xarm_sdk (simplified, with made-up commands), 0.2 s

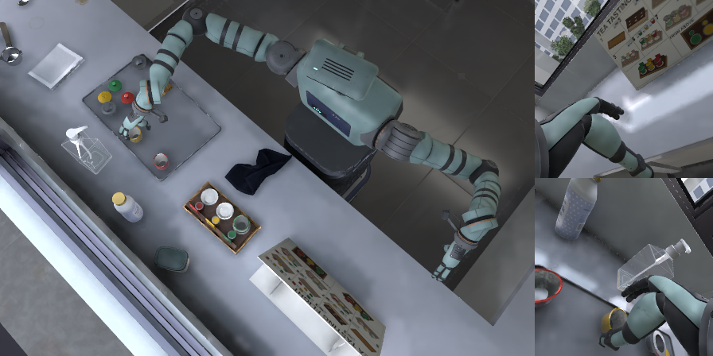R 587 -450 96, 0 0 -100, 94 -34 0, 63, tips 13 2 105, 17 78 106, 3 77 105. L 253 563 145, 0 -1 -100, -94 -34 0, 81, tips 13 10 103, 18 -89 104, 3 -89 105. Base. Camera 781 306 1479, -26 -22 -94, -68 73 2
right.set_servo_cartesian([587.4, -449.7, 96.4, -179.7, -0.1, 70.0])
right.set_gripper_position(668)
right.move_thumb(12.9, 1.6, 104.6)
right.move_index(17.5, 77.7, 105.5)
right.move_middle(3.5, 77.4, 105.4)
left.set_servo_cartesian([252.8, 562.6, 145.0, -179.9, -0.4, -70.2])
left.set_gripper_position(850)
left.move_thumb(12.7, 10.3, 103.3)
left.move_index(17.8, -89.0, 104.3)
left.move_middle(3.5, -89.5, 105.3)
base.move(0.0, 0.0, 0.0)

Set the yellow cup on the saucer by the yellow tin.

right.set_servo_cartesian([588.4, -487.6, 95.8, -180.4, 0.1, 69.6])
right.set_gripper_position(669)
right.move_thumb(13.0, 1.5, 104.5)
right.move_index(17.4, 77.9, 105.5)
right.move_middle(3.4, 77.2, 105.4)
left.set_servo_cartesian([252.9, 562.3, 145.1, -179.9, -0.4, -70.2])
base.move(0.0, 0.1, 0.0)
